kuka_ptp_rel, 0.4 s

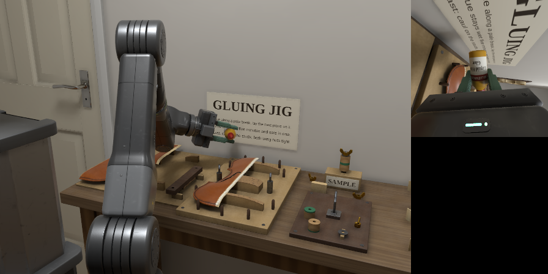R joints -27 41 95 -91 65 41, 664 76 118, 67 -68 -29, 24 -17 96, 34. Torso joints 302. Base. Camera -416 -460 507, 82 48 -31, 50 -86 -1

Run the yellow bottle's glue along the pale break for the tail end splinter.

PTP_REL {A1 -1.31, A2 -1.02, A3 5.34, A4 -8.83, A5 -3.61, A6 -32.45}
GRIP(29.4)
